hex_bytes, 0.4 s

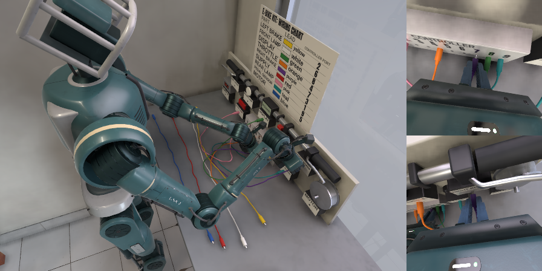R 322 734 594, 52 83 20, 37 0 -93, 11. L 243 869 793, 50 81 31, 35 14 -93, 11. Base. Camera 908, 0 70 71, 100 0 0

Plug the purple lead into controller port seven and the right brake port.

87680184F800800800FFC874801856800800800FF47FC8017FF
